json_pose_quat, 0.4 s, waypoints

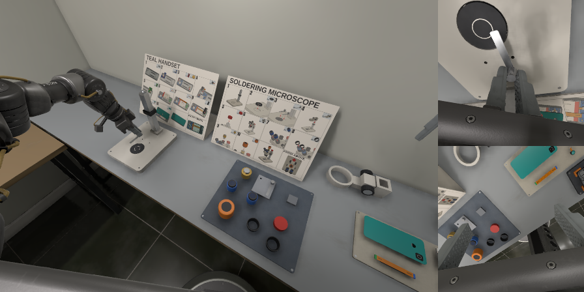R 390 -409 1170, 0 0 -100, -77 -64 0, 110. L 660 434 864, 21 -27 -94, 81 59 1, 12. Base. Head 7 48. Camera 128 9 1428, 66 8 -75, 12 -99 0
{"right": {"position": [0.390, -0.409, 1.170], "rotation": [0.001, 0.906, -0.423, 0.000], "gripper": 0.110}, "left": {"position": [0.660, 0.434, 0.864], "rotation": [0.157, 0.445, 0.879, -0.077], "gripper": 0.012}, "base": [0.000, 0.000, 0.000], "head": [0.120, 0.846]}

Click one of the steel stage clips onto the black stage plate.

{"left": {"position": [0.661, 0.432, 0.846], "rotation": [0.155, 0.439, 0.882, -0.076], "gripper": 0.000}, "base": [0.000, 0.000, -0.001]}
